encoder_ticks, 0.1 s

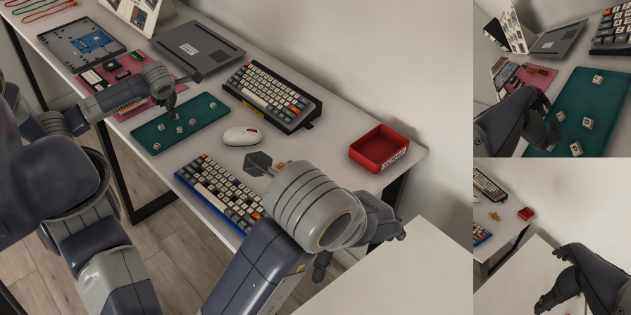R joints 96 76 -39 99 85 -105 -6, 334 -489 366, 0 0 -100, 100 0 0, 96, tips 15 -12 123, 21 106 124, 4 106 125, -13 107 122, -28 104 102. L joints 30 32 -47 80 -12 -91 73, 548 288 29, 0 0 -100, -52 -86 0, 12, tips 18 -28 106, 17 -66 108, 6 -44 75, -10 -41 66, -21 -39 59. Torso joints 621. Base. Camera -2 -676 920, 44 55 -71, 74 -67 -5
3145,2917,1610,3176,3017,850,1984,96,15,-12,123,21,106,124,4,106,125,-13,107,122,-28,104,102,2388,2408,1512,2955,1906,1014,2873,12,18,-28,106,17,-66,108,6,-44,75,-10,-41,66,-21,-39,59,621,0,0,2048

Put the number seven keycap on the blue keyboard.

3145,2917,1609,3176,3017,850,1984,96,15,-12,123,21,106,124,4,106,125,-13,107,122,-28,104,102,2370,2413,1515,2914,1905,1036,2897,11,18,-28,106,17,-65,108,6,-43,74,-10,-41,65,-21,-39,59,621,0,0,2048
